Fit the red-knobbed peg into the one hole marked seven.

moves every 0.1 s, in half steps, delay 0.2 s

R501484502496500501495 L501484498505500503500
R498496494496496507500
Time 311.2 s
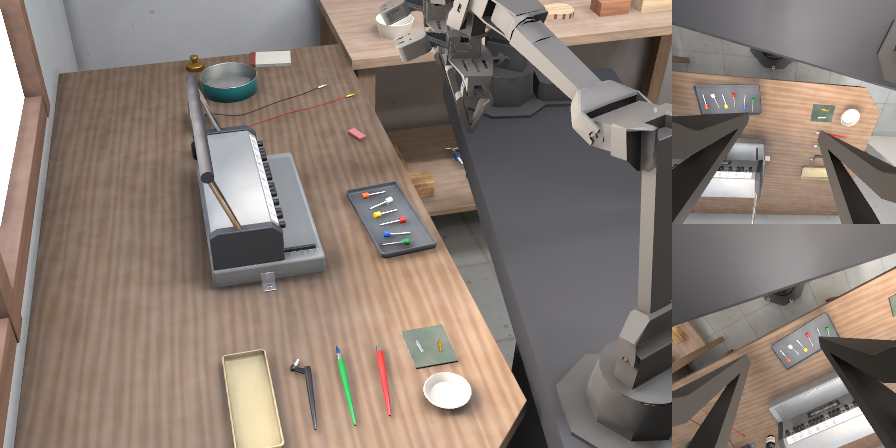C537 R546672587500600501504501400066 L549662530501600499503499400066

R493516483496492514491
R486550469497488524500
R481586456497484532491
R472614448499480540500
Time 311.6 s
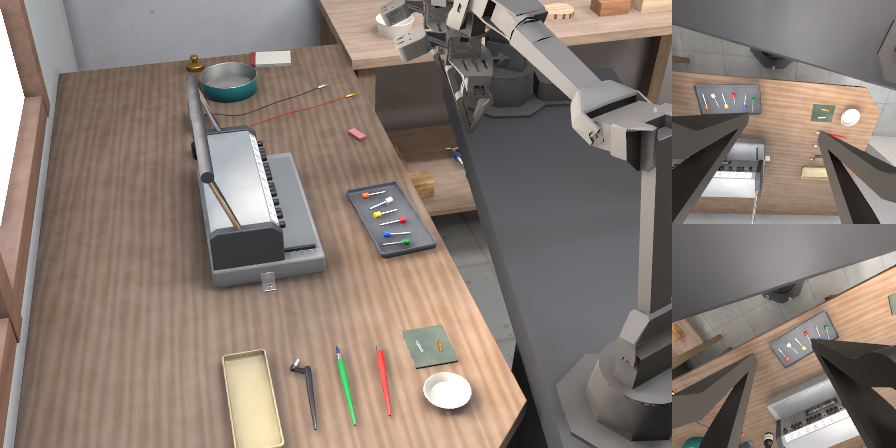C537 R545674586497600500505500400052 L549662530501600499503499400066

R468630443499478544490
R466634443499476546500
R464636444499476546493
R461636447499474544500
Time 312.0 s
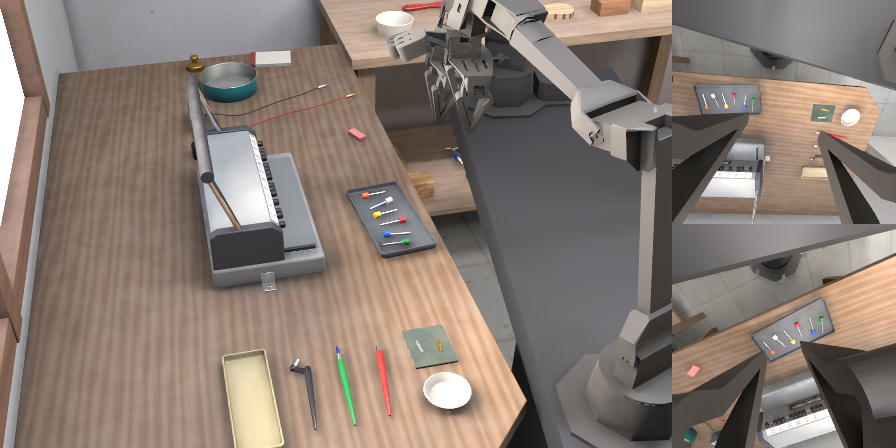C537 R541691579477597499514502401033 L549662530501600499503499400066

R458636450498476542500
R454626457498480534500
R452610464497486524500
R457586473
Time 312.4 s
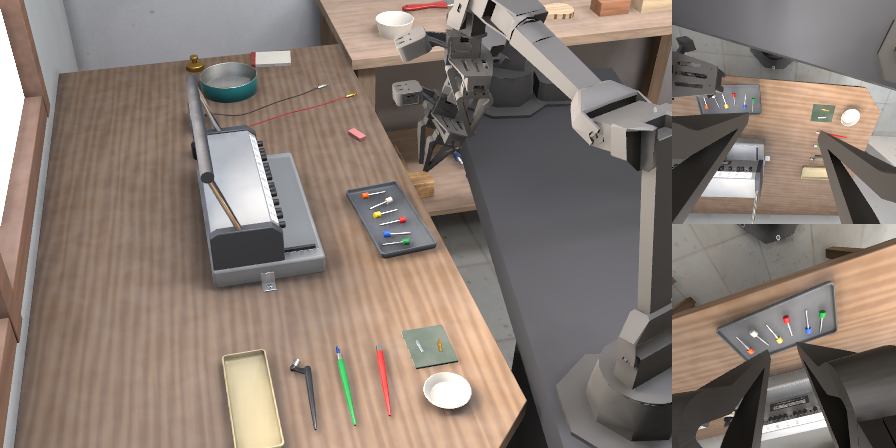C537 R535712571456590494525506403026 L549662530501600499503499400066

R464560484
R474536491
R483514493
hold
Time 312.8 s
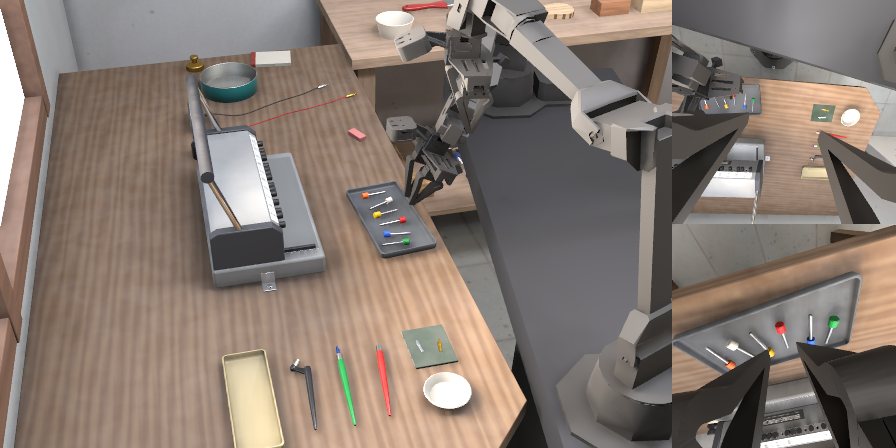C537 R529726568450586492529508405026 L549662530501600499503499400066

hold
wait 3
R493496492
R491504490
R490514488
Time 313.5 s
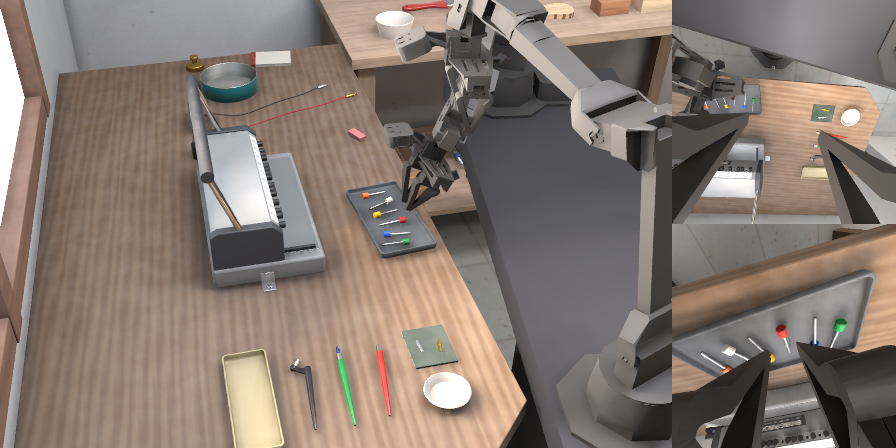C537 R529729568450586492529508405026 L549662530501600499503499400066

R488518489
R488520489496498501500
R488518489
R489512491
